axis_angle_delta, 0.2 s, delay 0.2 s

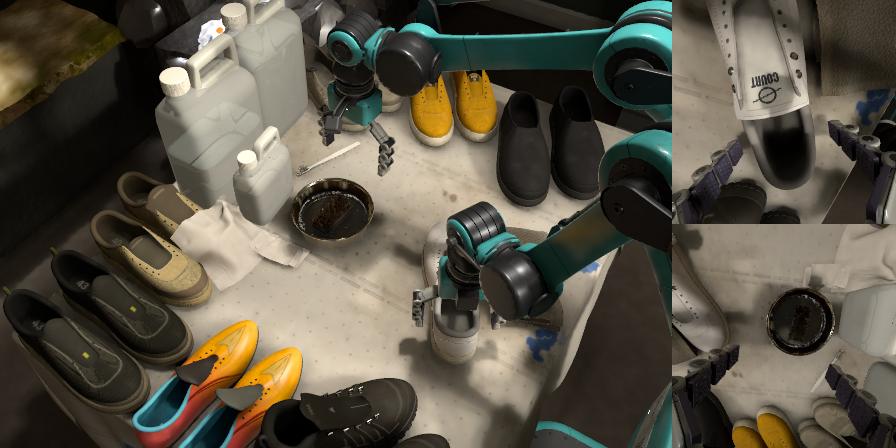R 726 -169 182, 0 0 -100, 99 -10 0, 116. L 433 -28 56, 0 0 -100, -87 -50 0, 116. Camera 260 542 1033, 37 -51 -78, -83 -55 -4

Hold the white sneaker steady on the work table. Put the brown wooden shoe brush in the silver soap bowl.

right position: -0.3 -0.2 0.2; rotation: -0.31 0.94 -0.13 0.3
left position: 0.1 0.0 8.5; gripper: 11.6
